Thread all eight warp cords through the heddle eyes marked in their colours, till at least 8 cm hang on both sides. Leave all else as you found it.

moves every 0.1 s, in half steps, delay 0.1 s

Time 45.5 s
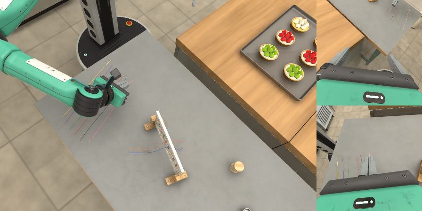C567 R484686352543566562582500443001e380646365 L532671439483565426402496519110e595685538

hold
hold
R502496491500504500500
R506494477502508498500
R509490453503514493500
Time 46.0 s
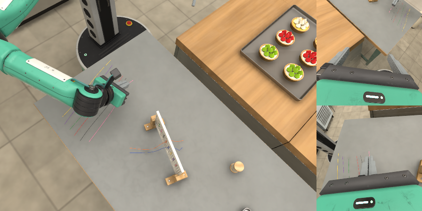C567 R485686351544565561581500442001e380646365 L532671439483565426402496519110e595685538

R513486430504520491500e519498492
R516482413508526488500e525500491
R518480403510530488500e534506487
R517480399510530488500e540506486
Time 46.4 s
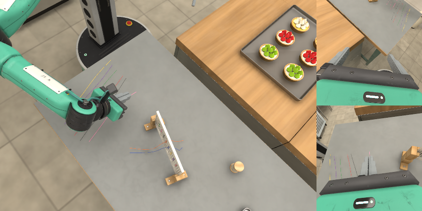C567 R487683337556560557572498431001e384646363 L532671439483565426402496519110e595685538

R519478397508530486500
R519476397509530484500
R519478400511530486500
R526480415509528486500
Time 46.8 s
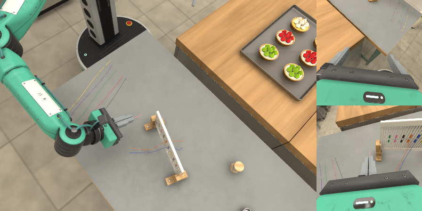C567 R491679314573549547555498417001e393648361 L532671439483565426402496519110e595686537

R535482438509526486500
R535488471506518491500
R528494497503510495500
R518494507
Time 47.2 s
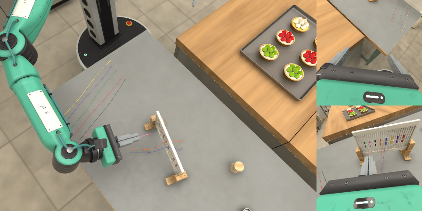C567 R497676300585539537540500408001e402651359 L532671439483565426402496519110e595686537

hold
hold
hold
hold
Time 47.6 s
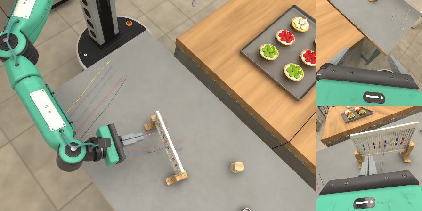C567 R500676300586538536538500408001e402651359 L532671439483565426402496519110e595686537

hold
R507496505
R514494508
R518494509
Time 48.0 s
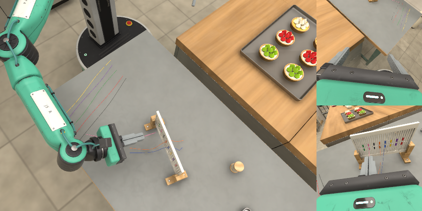C567 R501676300586538536538500408001e402651359 L532671439483565426402496519110e595686537

R516494509
R514494509
R512496508
R509498506
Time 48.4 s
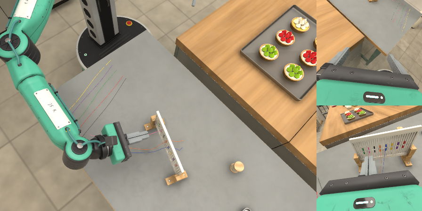C567 R504675302586538536538500408001e404651359 L532671439483565426402496519110e595686537

R507498507
hold
hold
hold
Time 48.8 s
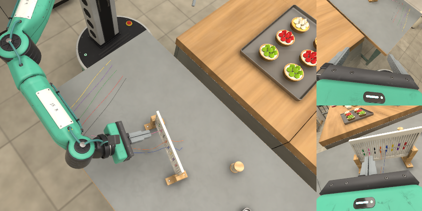C567 R505675302586538536538500408001e404651359 L532671439483565426402496519110e595686537

R507498507
R516500509
R523500512
R525502513
R525506513
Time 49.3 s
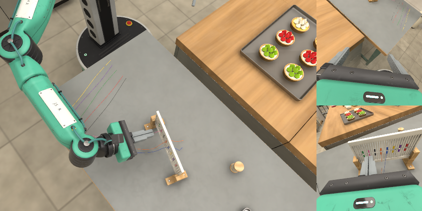C567 R508676303586538536538500408001e406651358 L532671439483565426402496519110e595686537

R521508512e516502499
R516508511e514500499
R512508508e514504499
R507504507e510506500
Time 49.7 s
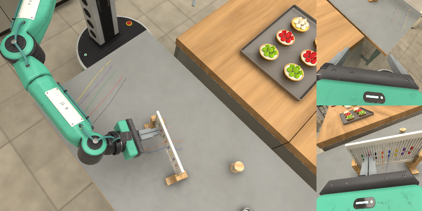C567 R513678305586538536538500408001e407651358 L532671439483565426402496519110e594685538

R503498504500500500508e508502500
Re510500498
hold
hold
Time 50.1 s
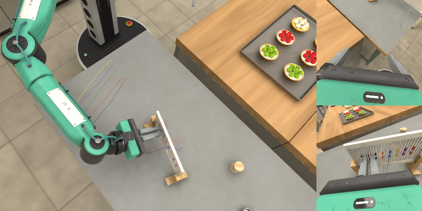C567 R514679305586538536538500408008e408652358 L532671439483565426402496519110e595685538

hold
hold
hold
R496490501497500505500
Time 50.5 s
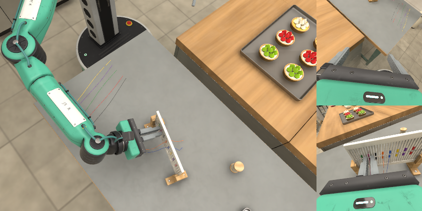C567 R514679305586538536538500408008e408652358 L532671439483565426402496519110e595686537

R490482500494500511512
R484468499492500522500
R481460498488500531500
R487456498486502533500
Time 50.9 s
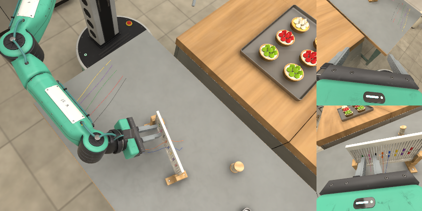C567 R512675305582546534538500408020e408647358 L532671439483565426402496519110e595686537

R494458501486502533500
R496458503486500535500
R498456502484500536500
R500456502484500536500
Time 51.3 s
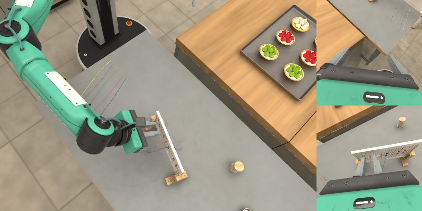C567 R510666304565571527538501407020e413633358 L532671439483565426402496519110e595686537

R501458504486500533500
R509466506486500533500
R516474509486500535500
R529482515486500535500e577458518
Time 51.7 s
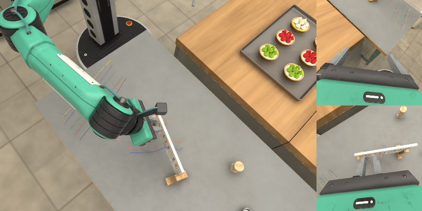C567 R511659305548586520538500407020e420625360 L532671439483565426402496519110e595686537

R536492517486500533500e583462519
R538502519486500533500e585476520
R534514518484500534500
R523530512486500533500
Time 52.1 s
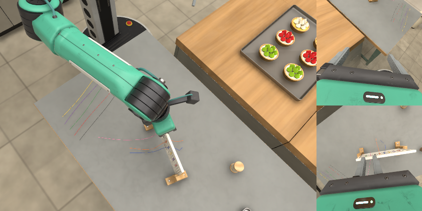C567 R518658308524596511538501407020e436617363 L532671439483565426402496519110e595685538

R509544506487502529500
R500542502490502522500
R496528501493500516500
R496510503
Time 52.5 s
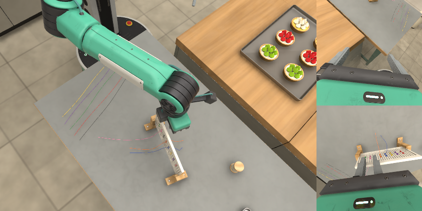C567 R522666309503600501537500407020e447617366 L532671439483565426402496519110e595685538

hold
R498498502
hold
hold
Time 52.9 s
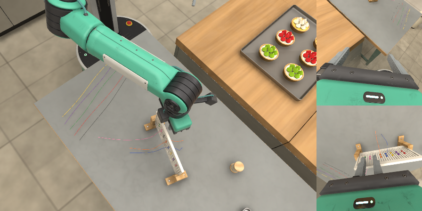C567 R521668309500600500537500407020e448618366 L532671439483565426402496519110e595685538

hold
R496510503
R493524503
R492538502
R494542501
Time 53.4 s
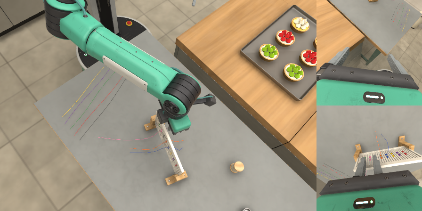C567 R521672309500600500537500407020e446620365 L532671439483565426402496519110e595685538

R496538503
R496526503
R496512503
hold
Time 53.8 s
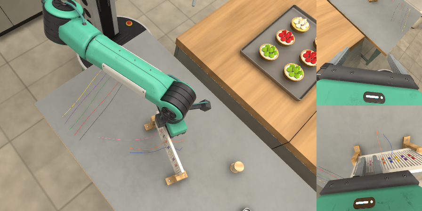C567 R520679309500600500537500407020e445622364 L532671439483565426402496519110e595685538

R498498502
R498498502500500500480
hold
hold
